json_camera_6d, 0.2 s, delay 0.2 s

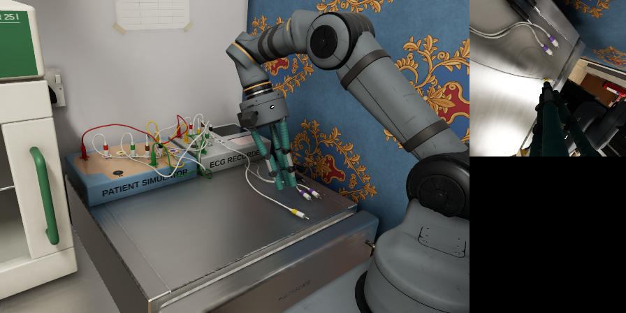R 116 57 812, 30 95 8, 92 -31 23, 20. Camera 451, 5 -91 -41
{"arm": {"position": [0.116, 0.057, 0.812], "rotation": [-0.242, -0.003, 0.970, 0.922, -0.312, 0.229], "gripper": 0.020}}

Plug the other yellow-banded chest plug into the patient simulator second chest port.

{"arm": {"position": [0.129, 0.088, 0.813], "rotation": [-0.165, 0.148, 0.975, 0.895, -0.394, 0.211], "gripper": 0.020}}
